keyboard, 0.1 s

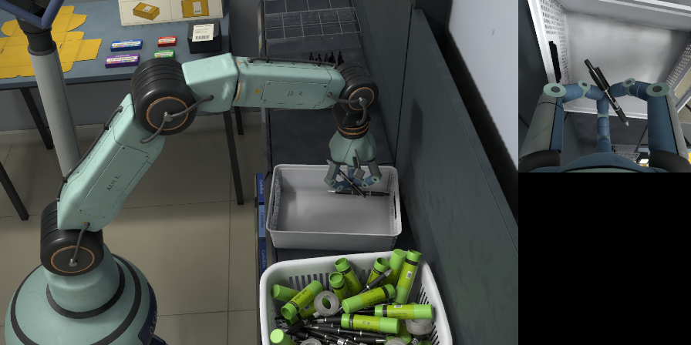R 123 905 883, 1 100 -1, -88 1 48, 7, tips 0 -11 130, 14 8 133, -8 1 130. Base. Camera 1012, -6 69 72, 100 8 0

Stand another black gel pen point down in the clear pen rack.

> r2 x7
